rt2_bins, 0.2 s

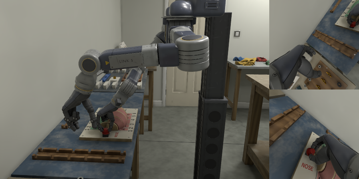R 411 132 38, -1 0 -100, 100 -6 -1, 21, tips 16 27 124, 24 65 125, 5 62 125, -10 43 56, -22 41 51. L 414 458 202, -25 8 -97, -91 33 26, 66, tips 15 -6 124, 24 -87 126, 6 -88 125, -10 -40 66, -21 -39 60. Base. Camera 171 1220 553, 8 -96 -27, -100 -9 -1

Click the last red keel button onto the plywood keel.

0 127 128 133 128 128 128 159 128 126 128 128 130 128 129 132 128 128 126 131 128 127 131 128 128 128 128 128 128 79 128 128 128 128 128 128 128 128 128 128 128 128 128 128 128 128 128 128
